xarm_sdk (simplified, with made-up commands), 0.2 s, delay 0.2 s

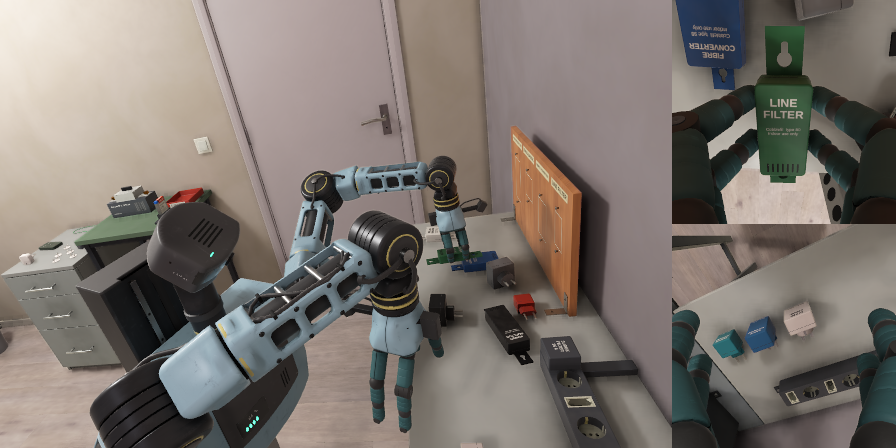R 410 33 226, 0 0 -100, 0 100 0, 112, tips 19 -66 131, 19 66 131, -19 66 131, -19 -66 131. L 310 558 100, 6 3 -100, 46 -89 0, 30, tips 19 23 130, 19 -23 131, -19 -23 131, -19 23 131. Base. Camera 625 -337 688, -54 72 -43, 84 50 -21
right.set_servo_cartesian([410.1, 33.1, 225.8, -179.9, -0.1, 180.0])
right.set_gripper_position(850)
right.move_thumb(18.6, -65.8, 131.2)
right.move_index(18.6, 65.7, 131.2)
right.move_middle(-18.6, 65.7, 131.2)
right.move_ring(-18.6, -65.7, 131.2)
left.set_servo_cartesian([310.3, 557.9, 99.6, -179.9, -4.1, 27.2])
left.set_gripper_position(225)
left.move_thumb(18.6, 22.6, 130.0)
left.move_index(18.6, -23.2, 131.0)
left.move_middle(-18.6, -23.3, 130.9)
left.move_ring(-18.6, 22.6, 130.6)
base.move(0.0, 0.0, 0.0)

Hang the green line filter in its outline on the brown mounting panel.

right.set_servo_cartesian([410.5, 33.4, 225.6, -179.8, -0.1, 180.0])
left.set_servo_cartesian([351.7, 566.2, 160.9, -191.3, -18.3, 26.9])
left.set_gripper_position(114)
left.move_thumb(18.6, -6.5, 116.9)
left.move_index(18.6, 20.9, 103.2)
left.move_middle(-18.6, 20.8, 103.2)
left.move_ring(-18.6, -20.8, 103.2)
base.move(0.0, 0.1, 0.0)
